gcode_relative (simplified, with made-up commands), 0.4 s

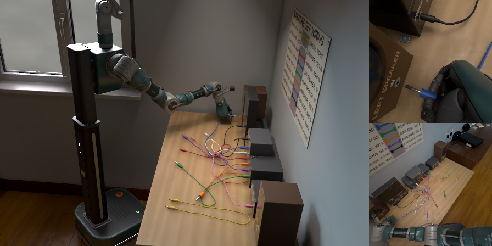R 710 -301 806, 72 1 -70, -57 -57 -59, 2, tips 19 35 107, 18 59 109, 6 45 63, -10 42 56, -22 42 51. Base. Camera -792 -1572 1767, 59 67 -46, 76 -65 2

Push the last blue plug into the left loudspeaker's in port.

G91 G1 X0.0 Y0.0 Z0.0 A0.0 B0.0 C0.0 S0.0
